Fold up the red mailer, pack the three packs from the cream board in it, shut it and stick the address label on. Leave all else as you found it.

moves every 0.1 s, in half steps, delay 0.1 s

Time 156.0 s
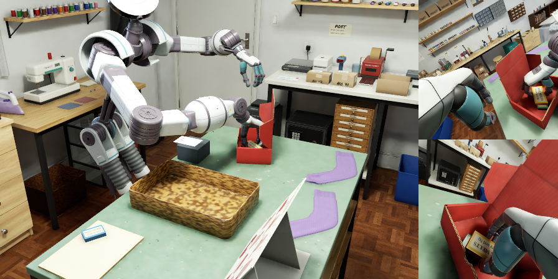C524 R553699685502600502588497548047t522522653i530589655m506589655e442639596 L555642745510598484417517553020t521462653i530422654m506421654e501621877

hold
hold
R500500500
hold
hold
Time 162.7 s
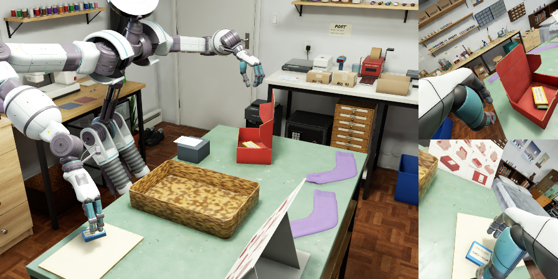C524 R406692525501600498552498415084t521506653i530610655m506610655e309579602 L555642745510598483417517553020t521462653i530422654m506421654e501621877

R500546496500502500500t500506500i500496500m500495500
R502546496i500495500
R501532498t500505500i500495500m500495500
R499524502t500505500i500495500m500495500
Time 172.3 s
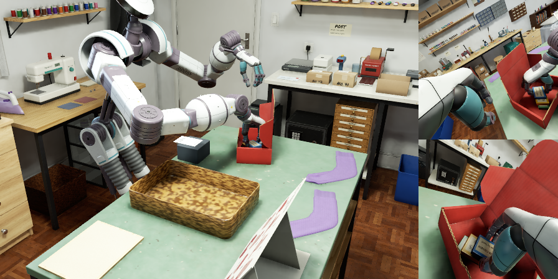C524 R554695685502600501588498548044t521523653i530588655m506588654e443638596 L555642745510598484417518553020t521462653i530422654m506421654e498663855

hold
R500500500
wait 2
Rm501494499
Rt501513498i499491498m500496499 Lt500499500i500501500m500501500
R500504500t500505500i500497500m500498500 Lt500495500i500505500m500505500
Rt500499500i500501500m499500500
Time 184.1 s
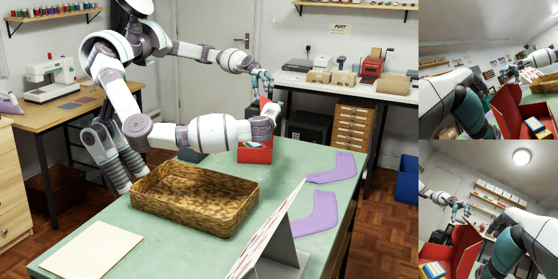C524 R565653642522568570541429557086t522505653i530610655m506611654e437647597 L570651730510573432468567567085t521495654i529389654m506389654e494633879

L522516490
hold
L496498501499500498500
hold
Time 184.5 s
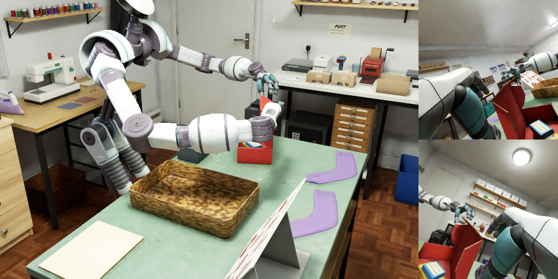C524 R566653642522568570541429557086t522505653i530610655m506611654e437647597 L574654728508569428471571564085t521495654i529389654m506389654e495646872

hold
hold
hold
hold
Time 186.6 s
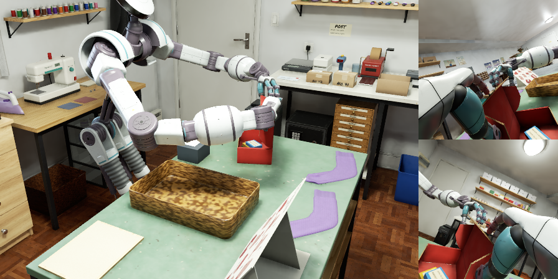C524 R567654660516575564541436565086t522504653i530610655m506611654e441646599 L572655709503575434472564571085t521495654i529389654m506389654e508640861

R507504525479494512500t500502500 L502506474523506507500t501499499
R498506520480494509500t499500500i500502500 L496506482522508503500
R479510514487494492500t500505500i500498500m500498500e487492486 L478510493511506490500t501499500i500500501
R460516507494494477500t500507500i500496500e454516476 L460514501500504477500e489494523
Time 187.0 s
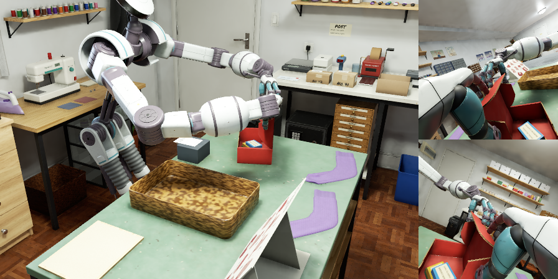C524 R568656665508584554542449575088t522503653i530612655m506611654e447640600 L571656704497584446473552581087t521496653i529389654m506389654e515633854

R449520507499494473500 L451516506495506472500t501497501i501501501
R451522506500492475500t500504500 L453516504495508474500
R459528504500490477500 L459522504495508479500
R463530502499488479500 L463524504495510479500t501498500i500499500
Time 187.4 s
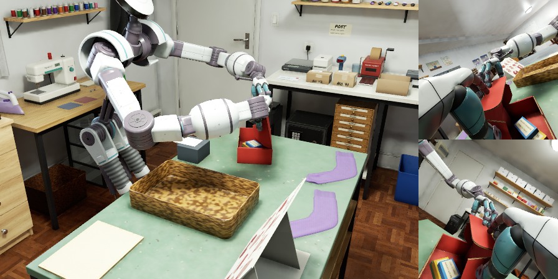C524 R559658667520583552530444577084t521506653i530612654m506609654e436644595 L563659705509583445486556582087t521496653i530389655m506389654e512634859

R461532505499488479500t500501500i500497500 L463528504495510479500t500495500i500501500m500501500
R463536504497490480500t500499500i500497500 L463530504497510478500t500493500i499503500m500502500
R465540504497490480500i500498500m500501500e463522496 L465532504497510478500t500494500
R470540504497490478500t500499500 L469534502499510479500t500494500i500504500m500503500
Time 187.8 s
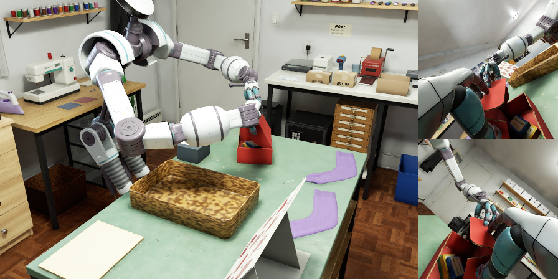C524 R551663667529579554515440579084t521507653i530613654m506609654e428651594 L555664705518579441501560580084t522494653i530389655m506390654e507639863

R472542503495488479500t500499500i500497501 L471536502499510479500
R473544503495490479500 L475538502499510479500t500497500i500503500e483524506
R475544502495490479500 L477538502499510479500m500501500
R480542503494490483500i500497500 L480534503500508481500t500498500
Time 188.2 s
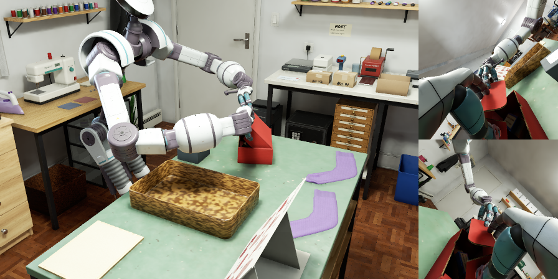C524 R545670668537575555499441581087t521505653i530614654m506610654e421656594 L549671706525575439516559579080t521492653i530391655m506393654e503645865

R490526501497494491500 L487520500501504489500m500501500
R498510501t501502500i500496500 L497506499501502496500
Rt501501500
Lt500498500i500499500
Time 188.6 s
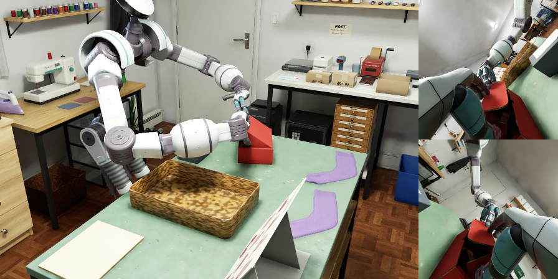C524 R542675668541572555490443582088t521504653i530614654m506610654e418659595 L546676706530572438525557578080t521493653i530392655m506393654e500648865

Ri500497500
R500502494503498497500i500499500 L500498506494502500500t500499500i499500500
R499496484513494494500t500501500i500500501 L501492516485508499500t500499500i500501500
R497490473521490493500t500499500i500501500m500501500 L502488525478508497500t500501500i501500500m500499500
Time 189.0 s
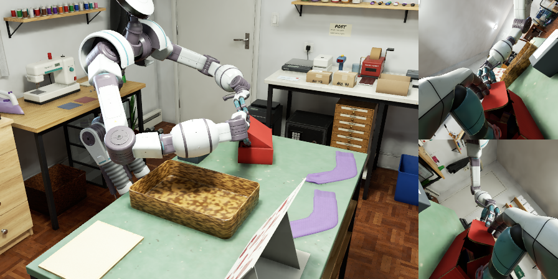C524 R542675668541572556489442581088t521504653i530614654m506610654e418659595 L546675706529572437526558577080t522493653i530391655m506394654e499649866

R500480468521492493500 L506484530472506497500i500499500
R506470462519494493500t500498500i500502500m500502500e510504505 L512480534466502501500t500502500i500498500m500498500
R512462454518496496500t500498500i500501500e513494502 L518474540461496505500t500502500i500497500m500497500
R516452444514500497500i500499500 L525466547458490506500t500504500i500496500m500495500
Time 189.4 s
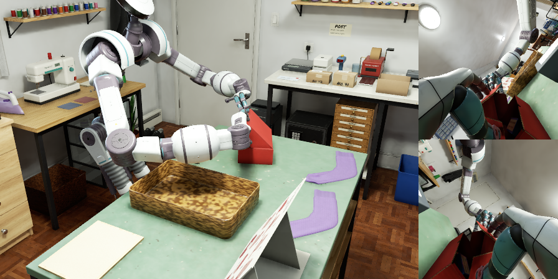C524 R542671662541561568482433572090t521503653i530616654m506612654e419662598 L547671711527558423530571564082t521494653i530391655m506393654e486666866

R521444440513502500500 L528462552452486508500t500503500i500498500
R517454450511504501500i500498500 L523472543460488507500e408602449
R508478474t500501500 L514490523479492505500m500499500e447560463
Le482522485
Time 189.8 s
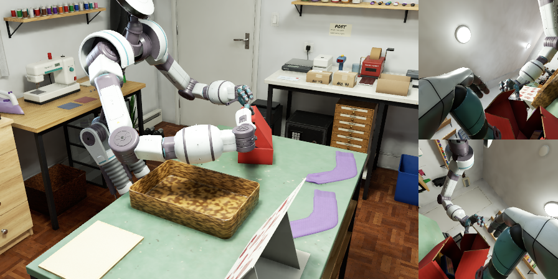C524 R546660651542554573482426565091t521502653i530615654m506613654e423660597 L551663720530535411522588542089t521497653i530388655m506388654e468686859

Ri500499500 L502500499
Lt500499500
hold
R504498501497500503500 L498498501504500501500t500497500m500502500
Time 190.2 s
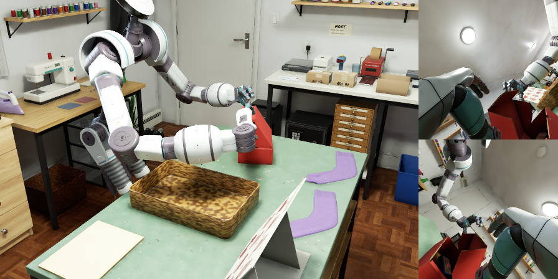C524 R546659650542554573482426565090t521503653i530613654m506613654e423660597 L552662721531532411521589540089t521497653i530388655m506388654e466689857

R522488501483498519500 L499486496522504509500t500494500i500504499m500505500e541448534
R542476505468498536500e569452504 L499472492540510518500t500491500i500508499m500509500e583396558
R553470505460498543500e591450517 L502464493548512524500t500489500i500510500m500510500e604368557
R555480506461498545500 L503470497549510525500t500495500m500505500e598376538
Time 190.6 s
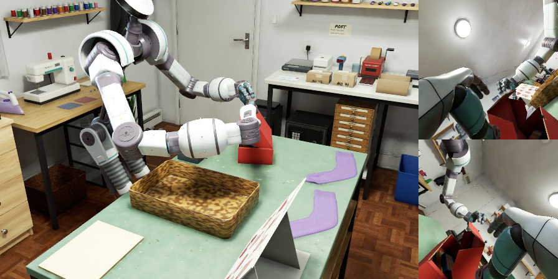C524 R550657650534566567490432573090t521503653i530613654m506613654e430654597 L551660720526546415517584551078t521491653i530392654m506393654e474679863

R555478506460500543500 L502468495551510525500t500496500i500506500m500505500e589402507
R558480510457502542500 L501466491555512525500t500500501i500501500m500501500e588428472
R564494520455504537500 L503466490556510527500t501490500i500506500m500504500e587450447
R576514535458508525500 L506468485552502527500t500499500i500501500m500501500e584450443
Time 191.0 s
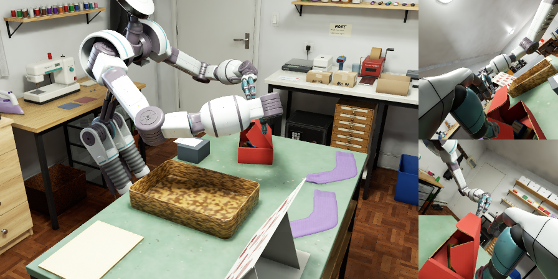C524 R561655651508589544508455589090t521503653i530613654m506613654e450639602 L551655720509577437508563577065t521485653i530400654m506400654e493658865

R580540553460512514500 L505472479544490523500t500497500i500503500m500502500e570446452
R577556564463514502500 L503474472531474515500t500503500i500498500m500499500
R567564572468512494500 L500478462517460507500t500501500m500499500
R549572574475506494500 L498488456507450502500
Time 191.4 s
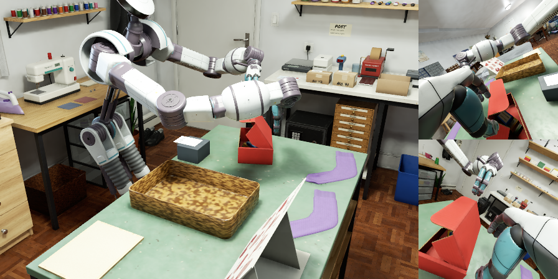C524 R576661660498598517519484597090t521503653i530613654m506613654e468629613 L552650716497593463494537593059t522482653i530403654m506402654e508648856

R536570572481500494500 L498488450501444497500
R525568567486496496500 L499490449500440494500m500501500
R516564560489494499500 L501490447500440494500
R508538535 L501490447500440494500
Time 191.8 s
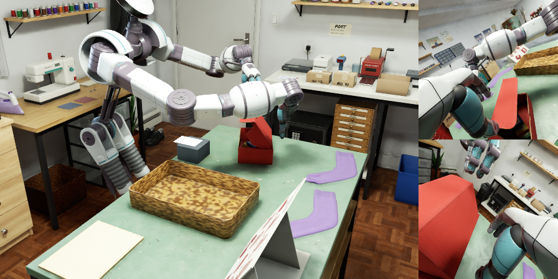C524 R585676674500600502521498598090t521503653i530613654m506613654e475632623 L553648707510595469459532585061t522482653i530401654m506401654e512647850

L500490445500440494500
L500490445500440494500
L498492450500446494500
L497498472501468496500
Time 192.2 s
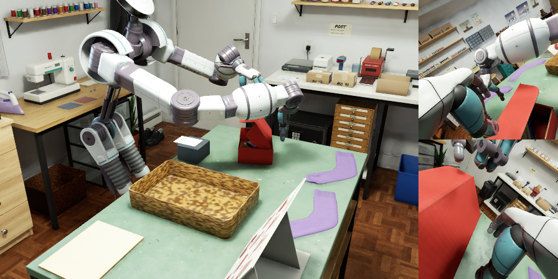C524 R586680678500600500519500598090t521503653i530613654m506613654e477633627 L554646697525594476428534561061t522482653i530401654m506402654e517655830

L499500490
hold
L499502503
hold
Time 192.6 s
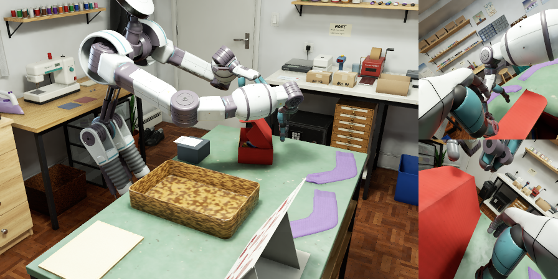C524 R586680678500600500519500598090t521503653i530613654m506613654e477633627 L554645693530593480421536550061t522482653i530401654m506402654e519656820

hold
R499502496 L499502496
hold
hold
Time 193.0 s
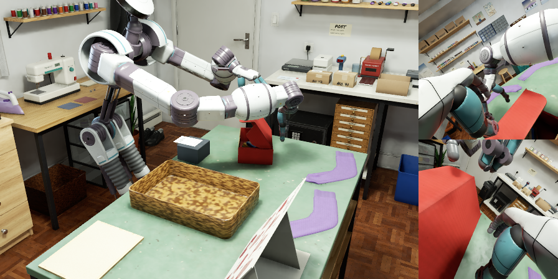C524 R585680678500600500519500598090t521503653i530613654m506613654e477633626 L554645693530593481421536550061t522482653i530401654m506402654e519657820

R500498500
hold
Lt500501500m500499500
R494518506e495504493 L497512491503494503500t500502500i500498500m500498500
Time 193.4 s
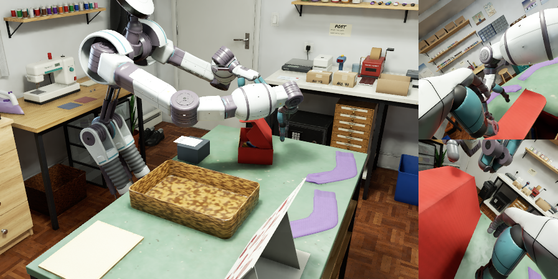C524 R585680678500600500519500598090t521503653i530613654m506613654e477633626 L554645693530593481421536550061t522482653i530401654m506402654e519657820

R483542519 L491526480505488509500
R478556522 L486536471506486513500
R481548517 L486538471508486512500t500501500
R482538508 L486540479508490510500
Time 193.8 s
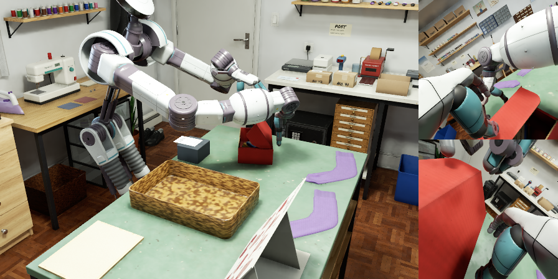C524 R582689681500600500519500598090t521503653i530613654m506613654e475637625 L552651689525596486415529545064t521484653i530399654m506400654e520659814

R481532507 L483540489505494509500
R487522505 L484542495505496509500
L484546497505498509500
L487546498505500509500
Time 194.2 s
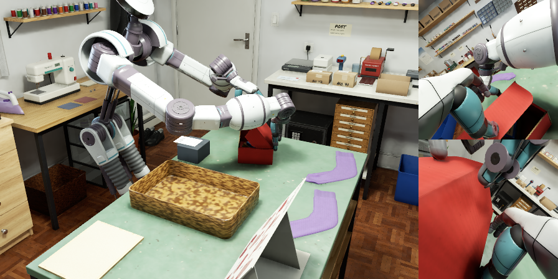C524 R579694683500600500519500598090t521503653i530613654m506613654e472641624 L548660687519598491412521542064t521484653i530399654m506400654e518663807

R499500498 L487548500505500509500e491512503
L496546499503500508500t500501500
L508544499501500502500
L518538498501500502500
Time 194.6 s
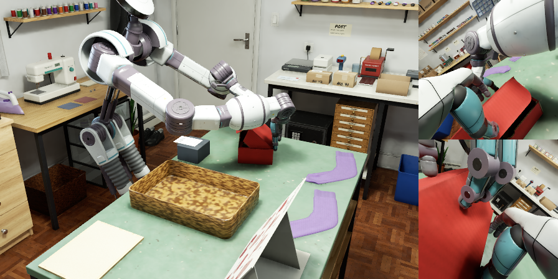C524 R579694682500600500519500598090t521503653i530613654m506613654e472641624 L547669687514599494411515542065t521485653i530399654m506400654e516666808

L524532496502500506500
L526528495503500509500t500499500
L524530496503500508500
L513528500499500498500t500497500
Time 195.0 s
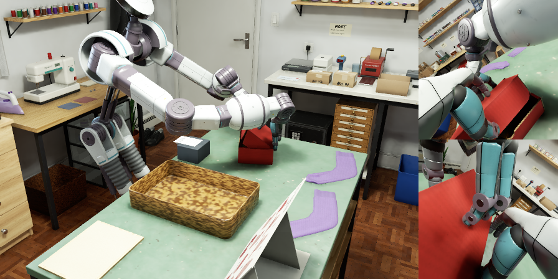C524 R579694682500600500519500598090t521503653i530613654m506613654e472641624 L551676686509600496410510543067t522487653i530399654m506400654e515667808

Rt501500501i500499501 L495528504493500486500
L483526506490500478500t499498500e477522538
Rt501501501 L477524506490500478500t499495500i500503500m500501500e476522536
Rt501500500i501500500 L476518504t499493500i500506500m500503500e483518523
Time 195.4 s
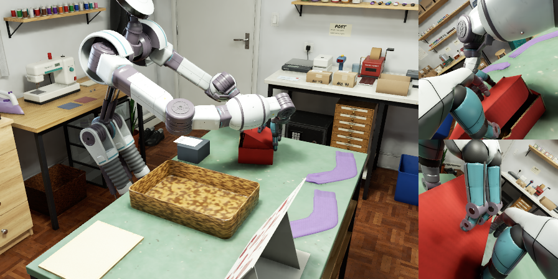C524 R579694682500600500519500598090t521502653i529613655m506613654e472641624 L550680687518598492411520542069t522488653i530398654m506399654e512670811

Rt501503500i500498500m500499500 L473518503500500500500e491512505
Rt501508500i500495500m500497500 L475514500505502509500
Rt500499500i500501500m500501500 L475512500507502514500
Rt500497500i500502500m500501500 L478514499508502518500
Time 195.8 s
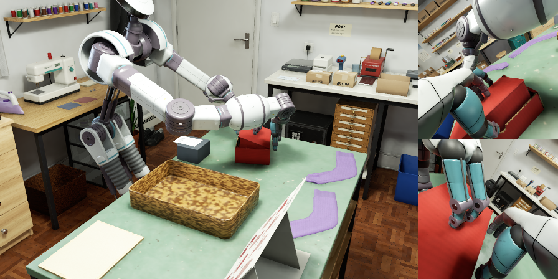C524 R579694683500600500519500598083t522507654i530610655m506611654e472641624 L545683687519598492412521542067t522486653i530399655m505398655e510673813

L482520498509500520500t500493500
L489522499508500518500t500494500
L496526499507500514500t500502500i500499500m500501500
L500520500505500509500t500505500i500496500m500499500
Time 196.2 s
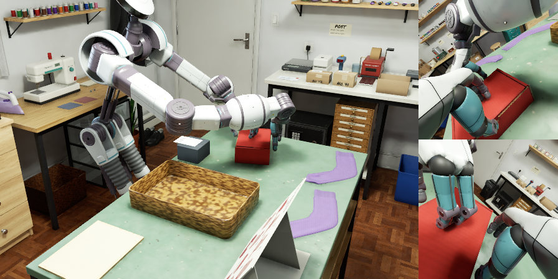C524 R579694682500600500519500598089t521503654i530612655m506612654e472641624 L541687687507600497410507543056t522479653i530403654m506401654e510673810

Lm500498501
L498512501501500504500t500503500i500496500
Li500496500
Lm501499501
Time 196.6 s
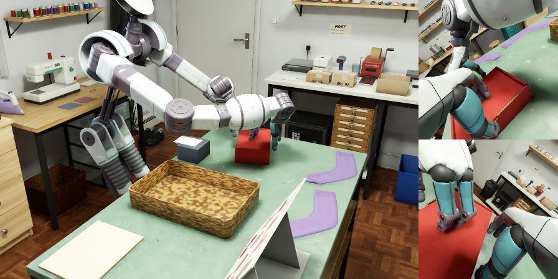C524 R579694683500600500519500598089t521503654i530612655m506612654e472641624 L541688688505600498410506543064t521484653i530401654m505399654e510673809

Li500497500
hold
R504500501 Li500498501
Lm500499502
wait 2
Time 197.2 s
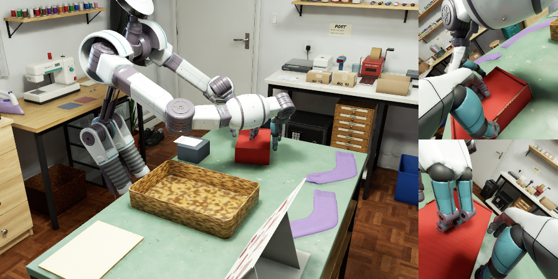C524 R579694683500600500519500598089t521503654i530612655m506612654e472641624 L541688688505600498410506543065t521485653i530398655m506399654e510674809

Ri500501500 L501512497i500499500
Rt500497500i499504500m500490498
Rt500492500i496510500m500467486 Li500499500
Rt500487499i493511499m502447459
Rt500487498i493511498m503457451
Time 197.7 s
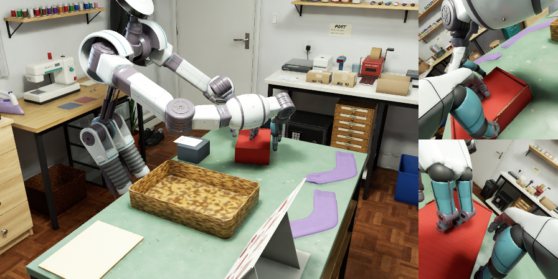C524 R579694683500600500519500598086t521497654i527621655m506587645e472641624 L541688687505600498410506542065t521485653i530399655m506400654e510673809

Ri496507498m502479463
Rm501495483
Rm500498492 Lm500498502
Rm500500494 Li500500499
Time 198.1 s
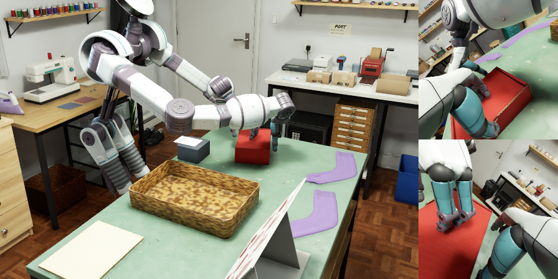C524 R579694683500600500519500598084t521487652i522628653m508554599e472641624 L541688687505600498410506542065t521485653i530399655m506400654e510673809

Rt500502501i500499500m500500495 Li500499499m500497502
R506480498t500509501i500496501 L501494502501502504500t500503500i500498500m501494502
R512446498t500513501i500494501 L499464504501504504500m501493501
R511424494499506498500t500513501i499494500e506460485 L516444522499512504500t500502500e521466524
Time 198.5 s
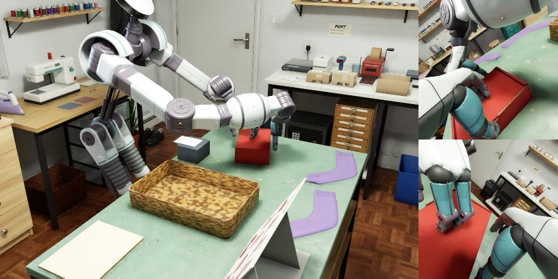C524 R580691683500600500519500598075t521493653i522621655m508554593e472641624 L541687688505600499410505543069t521486653i530397654m506396656e511673809

R501424489497516497500t500511500i499494499 L537444546496526506500m500501499
R483440481497530497500t500511500i500496498 L558460571496540506500m499503499
R469450477496544495500t500511500 L570472586494548506500
R457460468497552492500t500511500i500497499 L578476592494550506500
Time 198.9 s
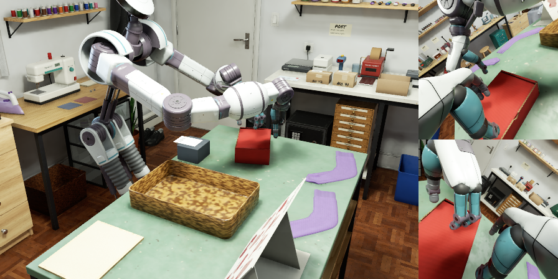C524 R579677680502600497534502594055t521508653i521612655m508554593e470634618 L549676698501600497421503561071t521487653i530397655m506396655e514666820

R452462466497556491500t500510500i500494500 L580476591492550507500
R450464464497558491500t500510500i500491500e423480429 L580476591492552507500
R450466466497558492500t500509500i500489500e430476438 L581476593492552507500
R452472470499558492500t500508500i500489500 L583476592492552507500
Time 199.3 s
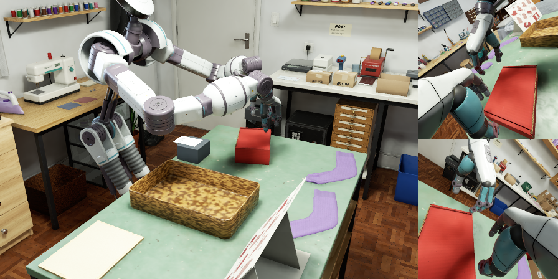C524 R569668672506599492569501572038t521521653i522604655m508554593e455631602 L565671717494600493448503586070t521487653i530397655m506396655e512656841

R449480475501558489500t500508500i500489500 L580480591494550506500
R448486478500558487500t500508500i501489500 L561482568496538506500
R443494482501556485500t500509500i501489500 L531490534497518503500
R442500484503556484500t500503500i501489500
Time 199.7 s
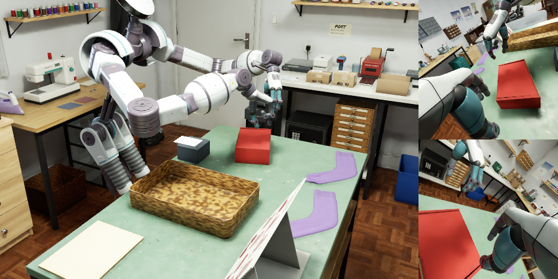C524 R559664667510599489592495538021t521530653i522590655m508554593e442630593 L578667733488599491476506597070t521487653i530397655m506396655e513649846

R440502485503556484500t500503500i500495500
R442504486502556482500t500500499i500499500
R444508490500554481500t501509498i501493498m500500498
R443514494500548475500t500501500i500498500m500501500e470534500
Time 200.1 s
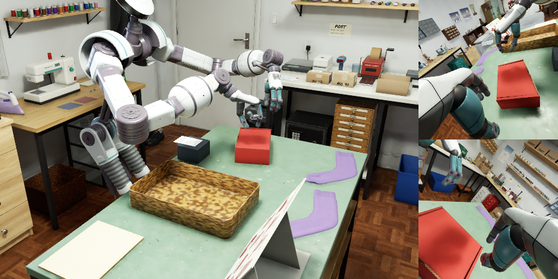C524 R547664663519597486598481498014t521534653i523583655m508554593e432635589 L578667733488599491476506597070t521487653i530397655m506396655e513649846

R441520499497540467500t500502500i500496500e463542502
R438528504495532460500t501509498i502490498m500500498e453554506
R436536511492526452500t500501500i500498500m500500501e448566509
R438542515488520447500t499496501i499504501e446574516
